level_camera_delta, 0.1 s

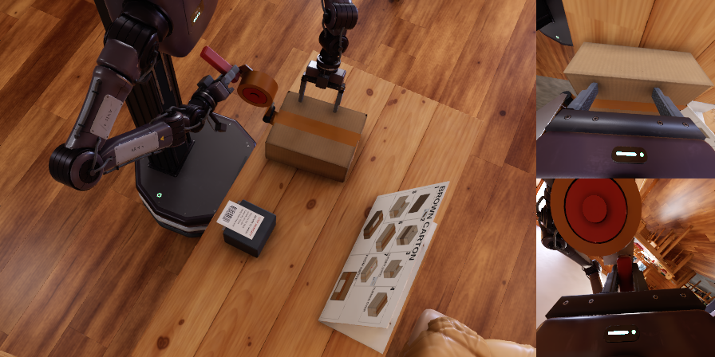R -100 1367 967, 49 18 85, -65 72 22, 22. L 157 1504 951, -14 91 -40, 94 0 -33, 99. Base. Camera 1624, 0 91 42, 100 0 0

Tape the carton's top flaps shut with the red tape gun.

R499505500500500498478 L499505500500500501501 B500500500
